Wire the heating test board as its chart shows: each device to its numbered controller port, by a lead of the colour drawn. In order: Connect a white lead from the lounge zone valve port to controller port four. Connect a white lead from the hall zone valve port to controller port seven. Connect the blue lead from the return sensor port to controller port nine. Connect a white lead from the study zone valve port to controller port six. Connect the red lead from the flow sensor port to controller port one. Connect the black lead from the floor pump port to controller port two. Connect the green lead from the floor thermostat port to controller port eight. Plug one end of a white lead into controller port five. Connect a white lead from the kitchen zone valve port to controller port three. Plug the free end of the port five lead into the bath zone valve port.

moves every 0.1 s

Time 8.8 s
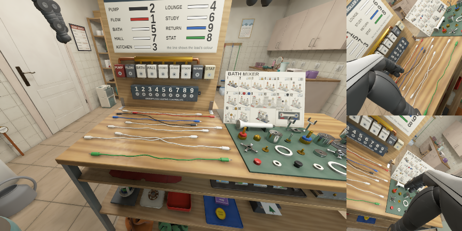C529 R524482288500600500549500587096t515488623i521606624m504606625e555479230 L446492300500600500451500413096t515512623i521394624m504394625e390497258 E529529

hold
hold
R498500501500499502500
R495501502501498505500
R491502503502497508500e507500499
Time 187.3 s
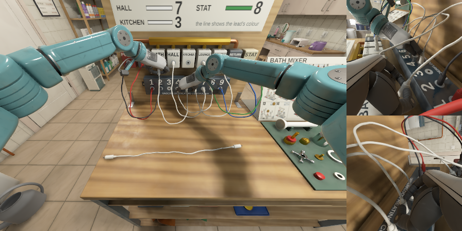C541 R520575384506578562400507500002t518534607i518558608m506545562e581529298 L487551387500572569400500500002t520466606i518443608m506455562e425524297 E500541

L500494500t500488494i502511494
L500497498t500486492i503513492
L500500494t499490495i502509495
L500500489t499488494i502511493
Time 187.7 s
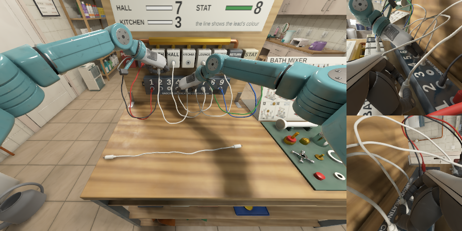C541 R520575384506578562400507500002t518534607i518558608m506545562e581529298 L487550386500572569400500500002t520466606i518443608m506455562e424523297 E500541

L500494488500500498500t500486493i503513492
L499487490499500496500t500484491i503515490
L499485493497500495500t501488494i503511494m500500499
L499485496497500495500t501491496i502509495e497493497
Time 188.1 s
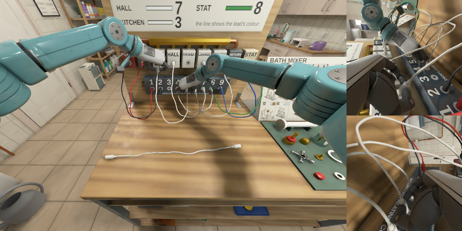C541 R520575384506578562400507500002t518534607i518558608m506545562e581529298 L487546381503573568400504500001t518465606i520443608m506455562e419521295 E500541

L500488498498500496500t501491496
Lm500500501
hold
hold
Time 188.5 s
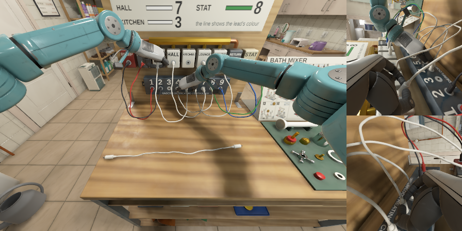C541 R520574384506578562400507500002t517534607i518558608m506545562e581529298 L487543381506574567400508500002t518465606i519443608m506455562e419520294 E500541

hold
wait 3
L500501502498500500500
L500502504495500500500
L500503505492500500500
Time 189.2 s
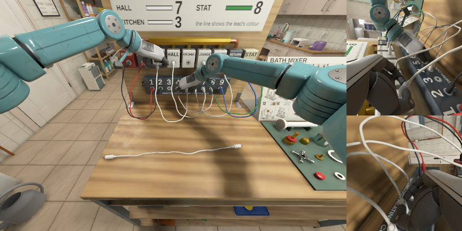C541 R520574384506578562400507500002t517534607i518558608m506545562e581529298 L487543381506575566400508500002t518465606i519443608m506455563e421520295 E500541

L499503506490500500500
L499503506491500500500
L500502504493500500500
L500502502496500500500
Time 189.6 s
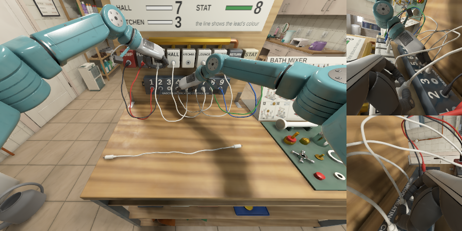C541 R520574384506578562400507500002t517534607i518558608m506545562e581529298 L487545383506583555400508499002t518465606i519443608m506455563e429521297 E500541

hold
hold
hold
L500499503
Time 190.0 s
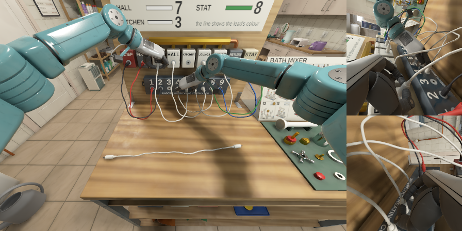C541 R520574384506578562400507500002t517534607i518558608m506545562e581529298 L487545383506584554400508499002t518465606i519443608m506455563e430521297 E500541

L500499504
L501499505
L501499505
L500499504
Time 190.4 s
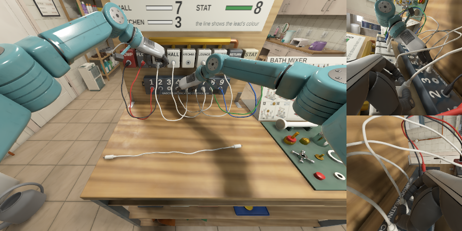C541 R520574384506578562400507500002t517534607i518558608m506545562e581529298 L487544384506584554400508499002t518466606i519443608m506455563e433521298 E500541

L499499504
Lt501488494i501511493
L499500503t501486493i502513492
Lt502484491i504515490
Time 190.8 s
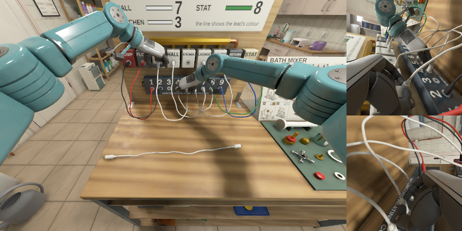C541 R520574384506578562400507500002t517534607i518558608m506545562e581529298 L487544385506584554400508499001t519465606i518443608m506455563e435521298 E500541

Lt502482490i504517489
Lt502481489i504518487
Lt502480488i505519486
hold
L498499503501500500500
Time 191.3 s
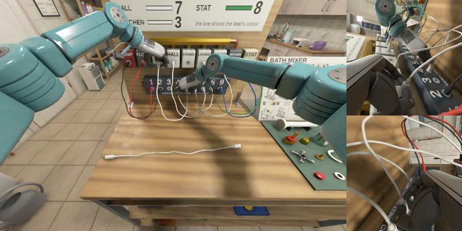C541 R520574384506578562400507500002t517534607i518558608m506545562e581529298 L487544385506584554400508499001t519464605i518443608m506455563e435521298 E500541

L497498503503500500500
L497497503504499500500
L496496503504499499500
L496496503503499499500
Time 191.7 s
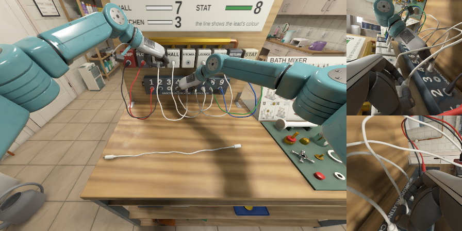C541 R520574384506578562400507500002t517534607i518558608m506545562e581529298 L487544385506582557400508500001t519464605i518442608m506455563e432521298 E500541

L496496504
L496496504502499500500
hold
hold
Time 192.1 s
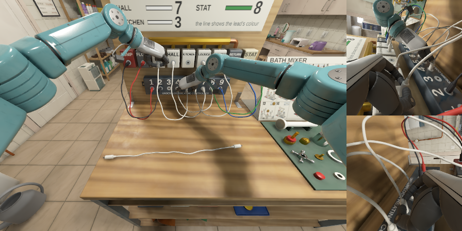C541 R520574384506578562400507500002t517534607i518558608m506545562e581529298 L487543385506581558400508500001t520464605i518442608m506455563e431521298 E500541

Lt501481489
hold
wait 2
R500500503 L497496504
R500500504
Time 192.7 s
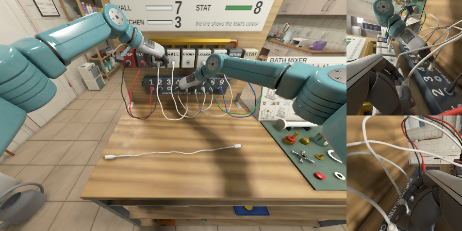C541 R520574384506578562400507500002t517534607i518558608m506545562e581529298 L487543385506581558400508500001t520464605i518442608m506455563e431521298 E500541

R500500506 L496496506
R501500507 L496497508
R501500507
Lt499481489i505520485
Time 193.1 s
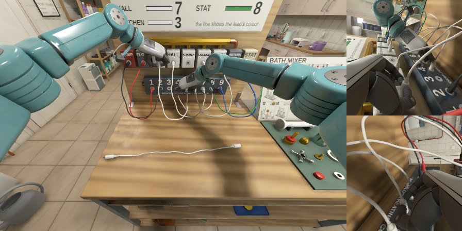C541 R520574385506578562400507500002t517534607i518558608m506545562e580530299 L488543386506581558400508500001t521464605i518442608m506455563e433521298 E500541

hold
hold
hold
hold
